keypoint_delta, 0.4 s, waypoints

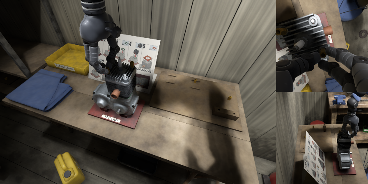R -118 301 408, -1 100 -1, -64 -1 -77, 0, tips 0 -14 176, 15 16 178, -15 2 175. Base. Camera 607, 0 74 68, 100 0 0

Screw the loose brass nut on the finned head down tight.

R497499494485501520516501480t500493500i500503500m500515502 B500500500
